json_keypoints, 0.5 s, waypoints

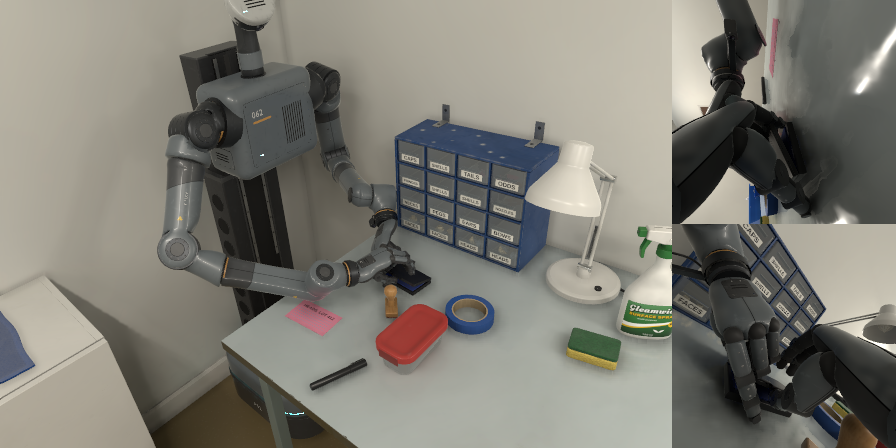R 506 14 47, 30 62 -72, 32 65 69, 31, tips 17 23 123, 26 70 125, 6 71 125, -15 71 121. L 476 50 15, 72 -1 -70, -7 99 -9, 69, tips 16 12 122, 29 -104 124, 6 -44 75, -13 -41 66. Camera 1168 -799 850, -63 58 -52, 72 69 -10
{"right": {"points": [469.1, -60.0, 134.1, 497.5, -2.0, 29.8, 513.5, 30.9, 64.8], "thumb": [16.9, 23.3, 123.4], "index": [25.7, 70.4, 124.7], "middle": [5.6, 70.6, 124.6], "ring": [-14.7, 71.2, 121.2]}, "left": {"points": [390.2, 50.4, 99.0, 473.0, 93.9, 11.5, 479.5, 5.2, 19.2], "thumb": [16.1, 11.9, 122.1], "index": [28.8, -103.7, 124.2], "middle": [5.6, -44.2, 75.0], "ring": [-13.2, -40.7, 65.6]}}

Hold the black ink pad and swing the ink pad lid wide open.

{"right": {"points": [469.6, -59.1, 135.3, 498.0, -1.2, 31.0, 514.0, 31.8, 65.9], "thumb": [17.0, 23.1, 123.4], "index": [25.7, 70.0, 124.8], "middle": [5.6, 70.1, 124.2], "ring": [-14.8, 71.8, 121.2]}, "left": {"points": [364.0, 54.6, 103.6, 446.6, 99.0, 16.1, 453.7, 9.2, 24.0], "thumb": [19.2, 13.1, 122.0], "index": [28.9, -103.6, 123.9], "middle": [5.6, -44.3, 75.8], "ring": [-13.4, -40.8, 65.9]}}
